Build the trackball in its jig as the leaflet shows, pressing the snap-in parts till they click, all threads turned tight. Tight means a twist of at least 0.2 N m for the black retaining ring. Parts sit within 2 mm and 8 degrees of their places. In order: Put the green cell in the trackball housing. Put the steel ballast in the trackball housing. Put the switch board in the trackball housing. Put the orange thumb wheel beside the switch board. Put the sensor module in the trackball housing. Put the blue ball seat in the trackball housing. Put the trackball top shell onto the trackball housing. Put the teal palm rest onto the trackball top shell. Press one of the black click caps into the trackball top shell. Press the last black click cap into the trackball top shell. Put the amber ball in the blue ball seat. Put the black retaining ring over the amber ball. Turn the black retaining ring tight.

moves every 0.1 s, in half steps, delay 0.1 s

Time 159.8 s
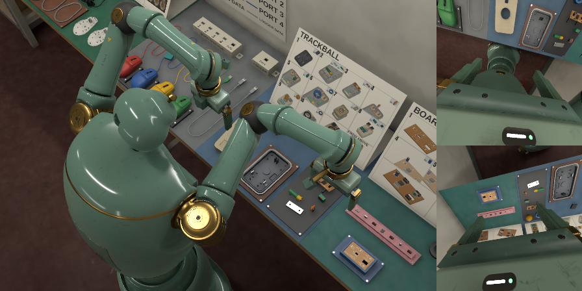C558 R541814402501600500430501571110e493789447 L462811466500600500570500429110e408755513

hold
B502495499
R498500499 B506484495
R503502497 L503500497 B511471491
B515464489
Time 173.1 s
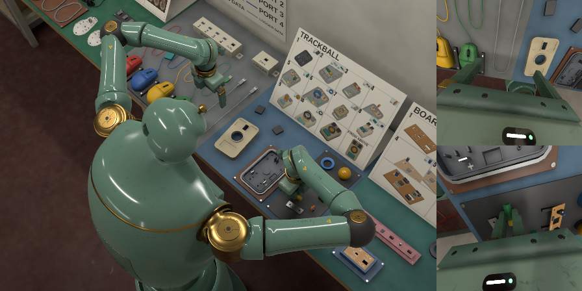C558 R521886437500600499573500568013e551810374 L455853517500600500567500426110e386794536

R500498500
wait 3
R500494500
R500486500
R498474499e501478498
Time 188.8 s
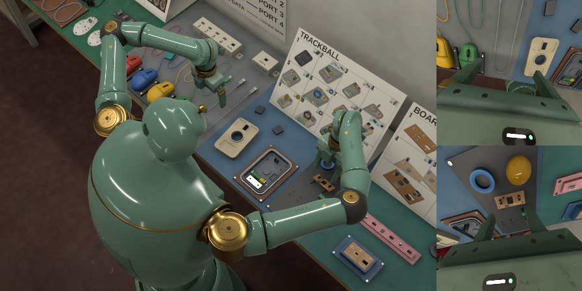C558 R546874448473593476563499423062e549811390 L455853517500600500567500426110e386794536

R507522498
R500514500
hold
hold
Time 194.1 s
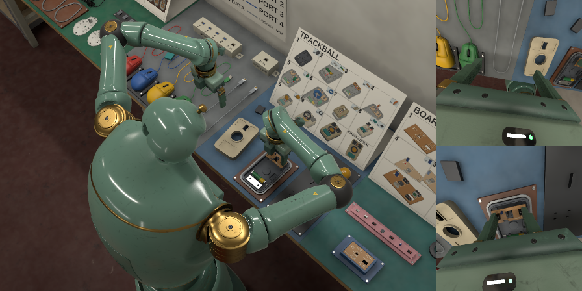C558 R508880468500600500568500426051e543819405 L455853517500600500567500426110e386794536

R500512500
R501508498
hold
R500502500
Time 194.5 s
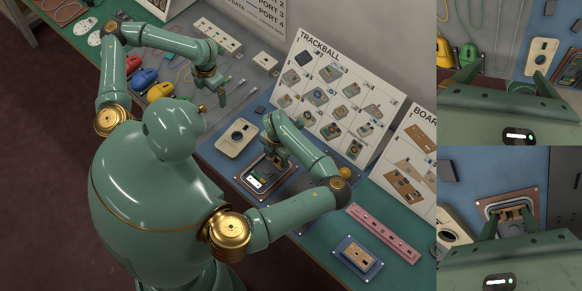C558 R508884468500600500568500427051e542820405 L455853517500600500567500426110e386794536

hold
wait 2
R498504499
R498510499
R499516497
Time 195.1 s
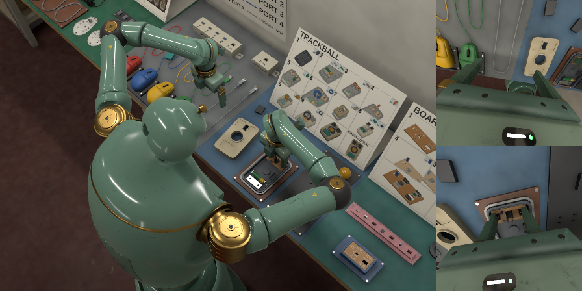C558 R508884468500600500568500426051e542821405 L455853517500600500567500426110e386794536

R499522497
hold
hold
R498512499
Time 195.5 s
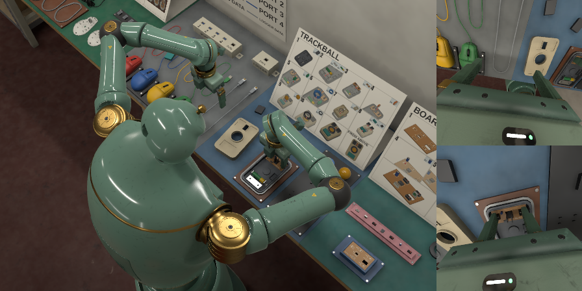C558 R508884468500600500568500426051e542821405 L455853516500600500567500426110e386794536

R499504497
R498502499
hold
hold
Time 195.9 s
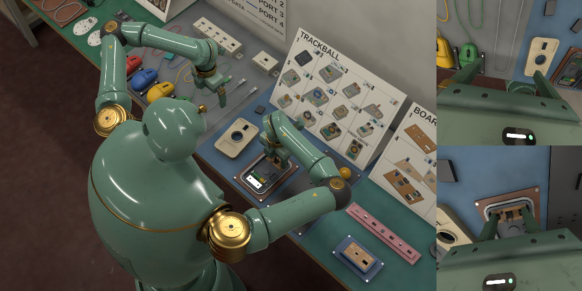C558 R508884468500600500568500426051e542821405 L455853517500600500567500426110e386794536

hold
R499502497500500500510
R499502497500500500504
hold
R500500500
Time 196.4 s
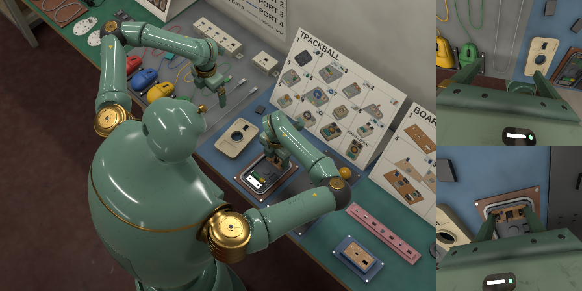C558 R508885468500600500568500426059e542821405 L455853517500600500567500426110e386794536

hold
hold
R500494500
R500486500
R500472500
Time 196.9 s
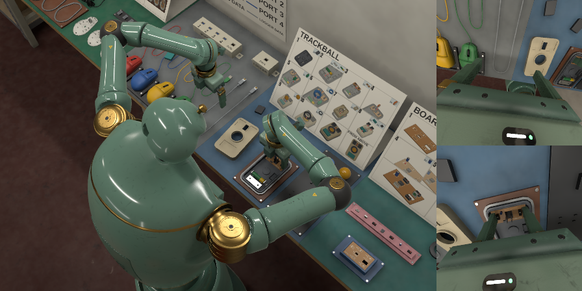C558 R508884468500600500568500426055e542821405 L455853517500600500567500426110e386794536

R500460496
R506454485
R515458471500500500465
R529470445
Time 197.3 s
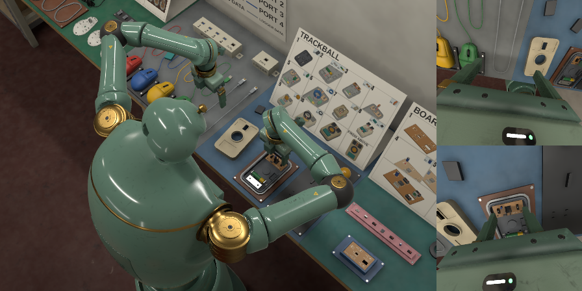C558 R509877467500600500568500426055e544816403 L455853517500600500567500426110e386794536

R542482420
R553492402e529496393
R555496397e521498384
R556498395
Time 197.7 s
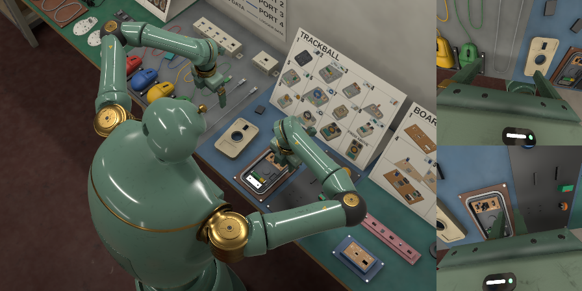C558 R517872452500600501568500426020e550813386 L455853517500600500567500426110e386794536

R555500397
R550504405
R539508423
R525512450
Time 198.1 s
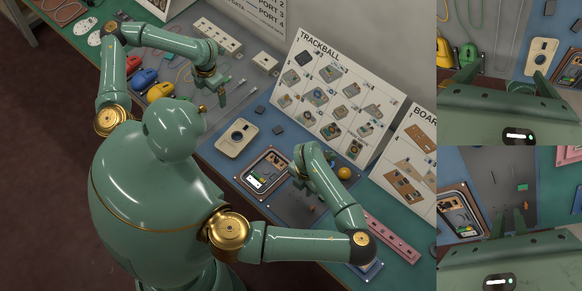C558 R529872430500600501568501426020e551812361 L455853517500600500567500426110e385794536

R513510477
R505506491
hold
hold
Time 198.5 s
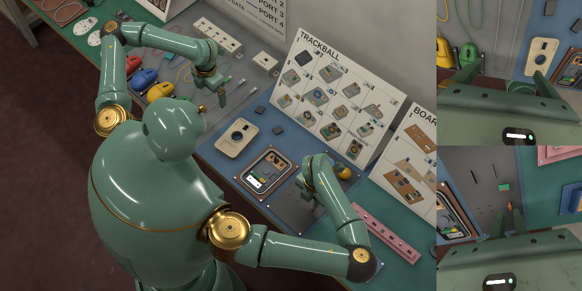C558 R533874424500600500568501426020e549812353 L455853517500600500567500426110e385794536

hold
hold
R500510500501500498500
R503522499
R503528499
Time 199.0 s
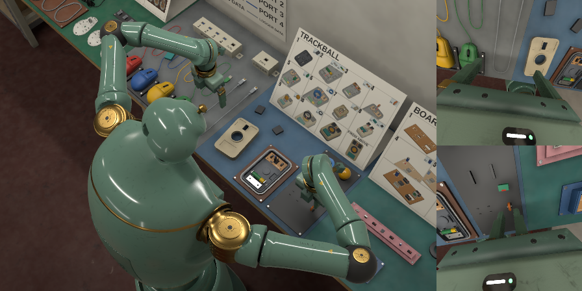C558 R533875423500600500568500426020e549812353 L455853517500600500567500426110e386794536

R502528501
R500524500
R500516500
R498508499
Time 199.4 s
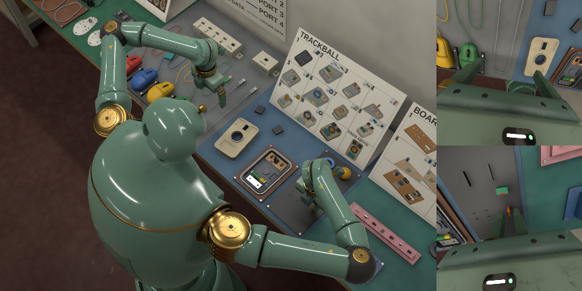C558 R534881423500600500568500426020e549815353 L455853517500600500567500426110e386794536

hold
hold
hold
R500498500500500500480
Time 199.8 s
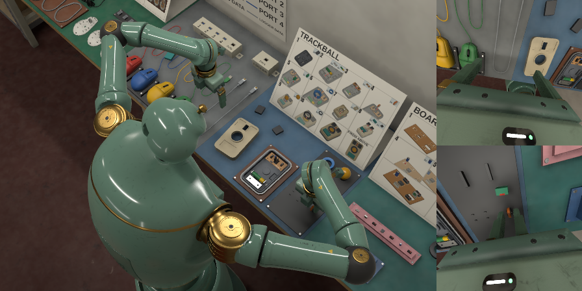C558 R534882423501600500568500426020e549816353 L455853517500600500567500426110e386794536

hold
hold
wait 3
R500494500
R500486500
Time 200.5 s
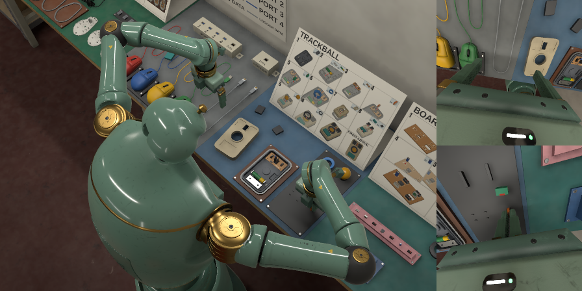C558 R534882423500600500568500426005e549816353 L455853517500600500567500426110e386794536

R500472500
R498460499
R492454510
R482458525
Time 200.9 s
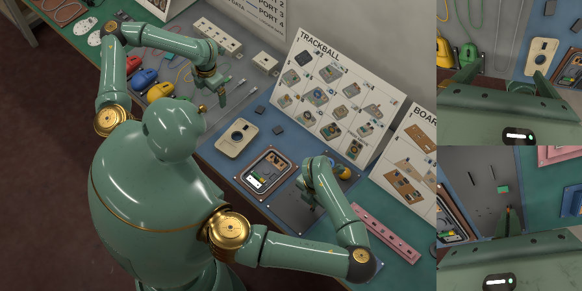C558 R533875424501600501568500426005e549813353 L455853517500600500567500426110e386794536

R472472547
R462484567
R455492581
R450498588500500500500
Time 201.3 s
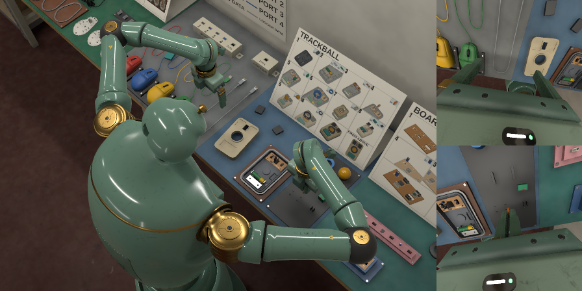C558 R527870435501600500568500426005e551812365 L455853517500600500567500426110e386794536

R448500589
R448500589
R450500588502500501500
R452502583
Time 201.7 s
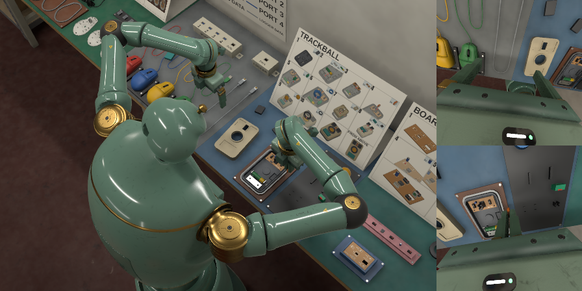C558 R516870455501600499568499426005e549813388 L455853517500600500567500426110e386794536

R463510565
R475516546502500501500
R486516527
R494514511
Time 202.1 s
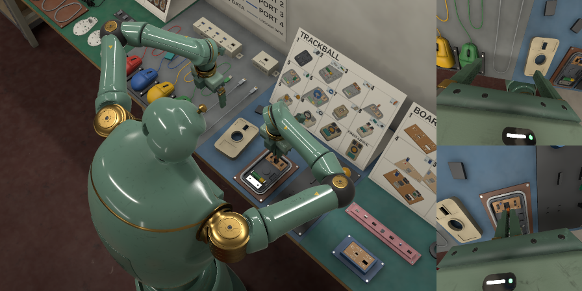C558 R508872467500600499568499426005e544815404 L455853517500600500567500426110e386794536

R497508501500500500500
hold
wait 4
R499500497
R497504497
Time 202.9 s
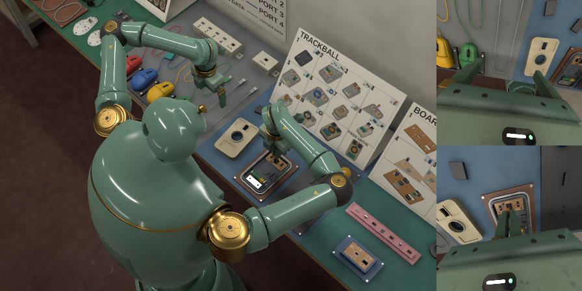C558 R508874468500600499568500426005e543816405 L455853517500600500567500426110e386794536

R497508497
R499514497499500502500
R500518500
R500518500
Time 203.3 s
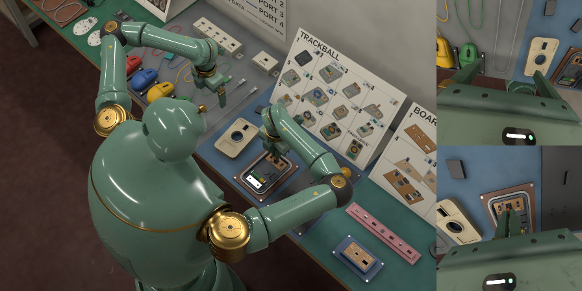C558 R507876468499600499568500426005e543817405 L455853517500600500567500426110e386794536

R498512499
hold
hold
hold
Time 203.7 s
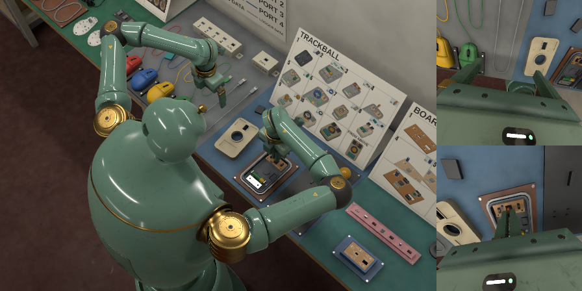C558 R508878468499600499568500426005e542819405 L455853517500600500567500426110e386794536

R498502499500500500511
hold
hold
hold
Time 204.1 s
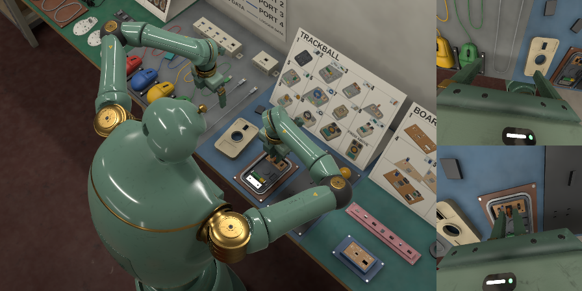C558 R507879468499600499568500426016e542819405 L455853517500600500567500426110e386794536

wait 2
R501494498
R501488498
R503478497500496500500
R507472492500490500500
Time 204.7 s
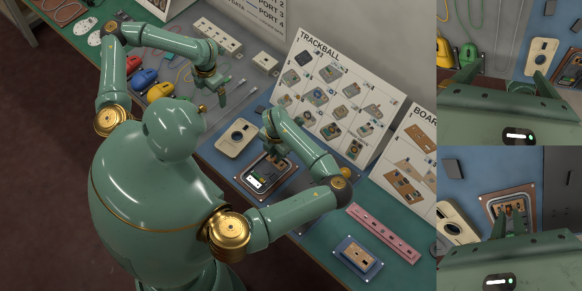C558 R508877467499600499568500427016e543818404 L455853517500600500567500426110e386794536

R519472477500474500500
R531478462500458500506
R542488449500444500500
R551496442501434498500
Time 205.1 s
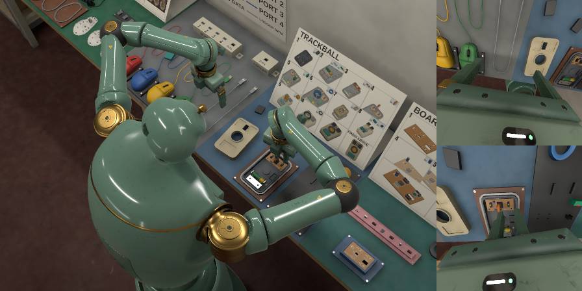C558 R513872462499600499583500445022e546813399 L455853517500600500567500426110e386794536

R554500439500430500500
R555500437500428500500
R553500438500430500500
R555500437498430499500
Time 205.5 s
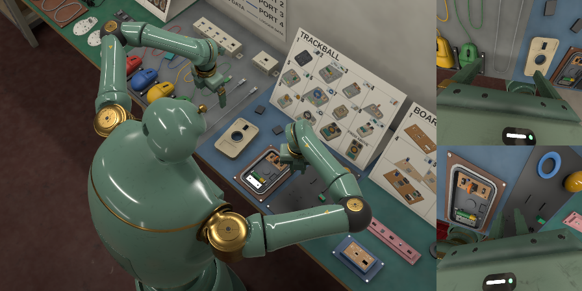C558 R525872449500600500600500494022e550808383 L455853517500600500567500426110e385794536

R554500439498428499500
R552502440500430500500
R545506446500440500500
R537510458498452499500
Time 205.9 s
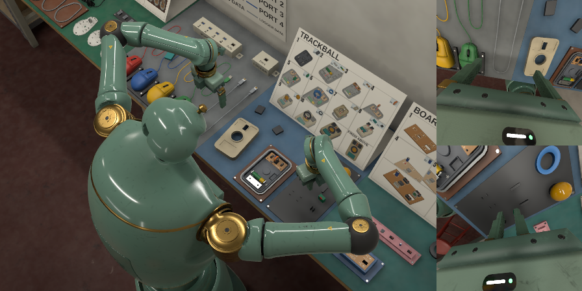C558 R537873436499600501590500544022e551805368 L455853517500600500567500426110e385794536

R522512474498470499500
R510510489500486500500
R503506497
hold
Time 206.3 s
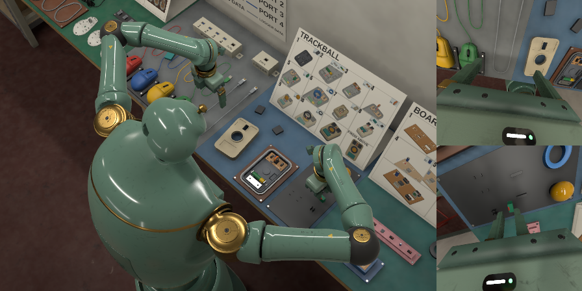C558 R541875431499600500579501561022e551804361 L455853517500600500567500426110e385794536

hold
hold
hold
R500510500
R502522501
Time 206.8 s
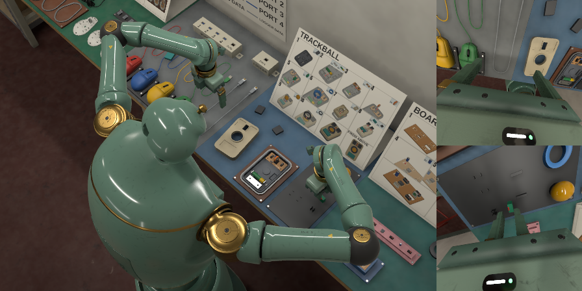C558 R541875431499600500580501561022e551805361 L455853517500600500567500426110e386794536

R501528503
R501528503499500497500
R500524500
R500516500500502500500
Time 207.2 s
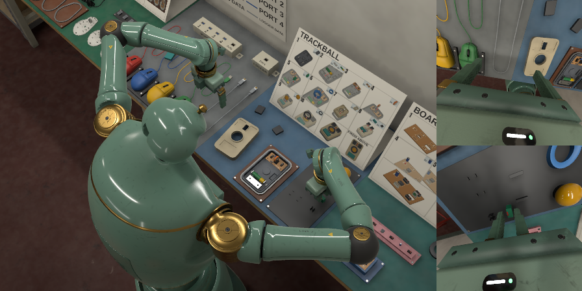C558 R542881432500600499579500561022e551807363 L455853517500600500567500426110e386794536

R501508498
hold
hold
hold
R498498499500500500478
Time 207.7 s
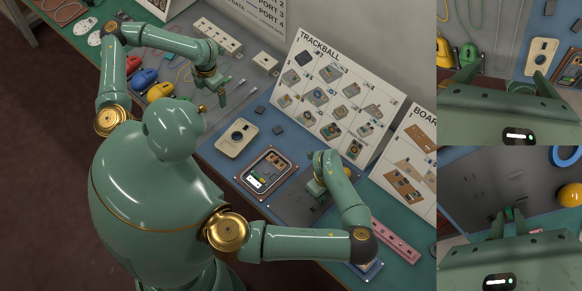C558 R542883432500600499580501560022e551808363 L455853517500600500567500426110e386794536

hold
hold
hold
R500500500
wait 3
